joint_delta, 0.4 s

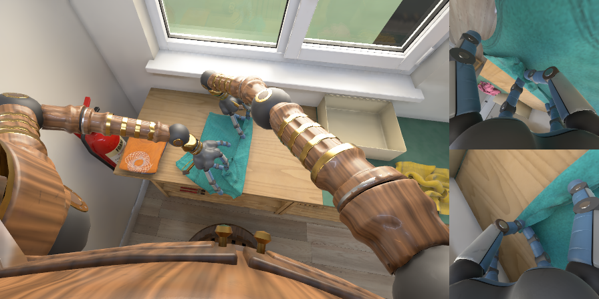R joints -21 71 -120 24 84 -89 -37, 743 4 874, 0 -61 -79, 0 79 -61, 0, tips 0 -11 180, 116 0 177, 1 8 178, -116 0 177. L joints 58 73 -132 120 65 -32 -23, 449 68 880, 0 -59 -81, 0 81 -59, 0, tips 0 13 177, 115 0 177, 0 -6 181, -116 0 177. Torso joints 485. Base. Camera 102 14 1710, 46 7 -88, 15 -99 0

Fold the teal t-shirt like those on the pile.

R503501500506499499503500t500526482i501500500m499467474r499500499 L499498501500498499502500t500479486i502500499m500537471r499500500 B500500500
